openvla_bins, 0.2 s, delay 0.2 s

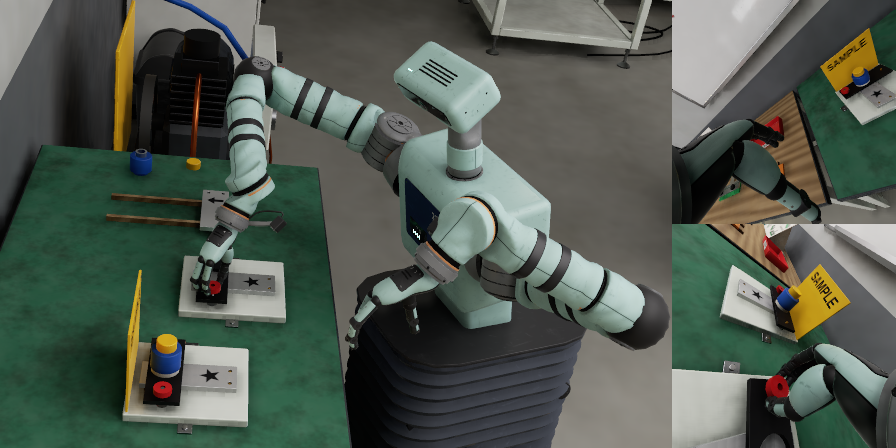R -229 114 1872, -13 86 50, -58 34 -74, 22, tips 12 22 104, 18 58 105, 3 56 104. L 67 152 1413, -13 85 50, 90 -10 41, 81, tips 13 10 103, 18 -89 104, 3 -90 105. Base. Camera 1121, 13 -86 -50

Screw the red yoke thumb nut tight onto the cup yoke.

128 128 128 128 128 128 22 128 128 128 128 128 128 128 128 128 128 128 128 128 128 128 255 128 128 128 128 128 128 128 128 128 128 128 128
